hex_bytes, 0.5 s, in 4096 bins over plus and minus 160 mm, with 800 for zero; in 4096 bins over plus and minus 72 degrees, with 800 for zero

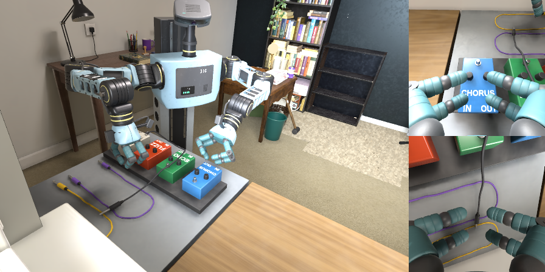R -184 472 612, 14 98 -17, 65 -22 -73, 24, tips 19 -20 109, 19 20 109, -19 20 109, -19 -20 109. L 39 475 657, -47 60 -65, -81 0 59, 23, tips 19 20 109, 19 -20 109, -19 -20 109, -19 20 109. Base. Camera 1324, 3 50 86, 100 -6 0

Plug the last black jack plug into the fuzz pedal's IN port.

66B8739F585E8BA831C9A8008008008008008008008008008008008007FF7FB803800800800CAD800800800800800800800800800800800800800800800
